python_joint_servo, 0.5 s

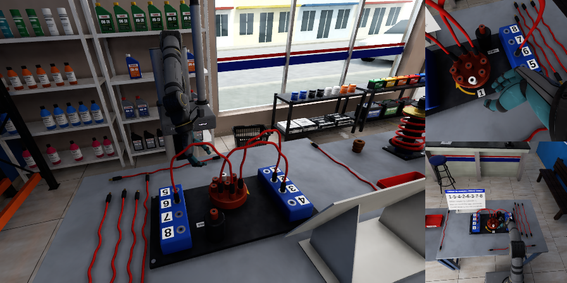R joints -1 33 -7 95 30 37 36, 560 48 138, -4 70 -71, 58 -56 -59, 29, tips 13 19 104, 18 60 105, 4 60 105. Torso joints 572. Base. Camera 1152 -55 531, -86 19 -48, 24 97 -5
arm.servo_j([-0.026, 0.581, -0.119, 1.657, 0.525, 0.653, 0.624])
arm.gripper.move(0.029)
arm.move_thumb(0.013, 0.019, 0.104)
arm.move_index(0.018, 0.060, 0.105)
arm.move_middle(0.004, 0.060, 0.105)
torso.move(0.572)
base.move(0.000, 0.000, 0.000)

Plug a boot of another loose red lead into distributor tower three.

arm.servo_j([0.054, 0.816, -0.306, 1.462, 0.268, 1.022, 1.563])
arm.gripper.move(0.028)
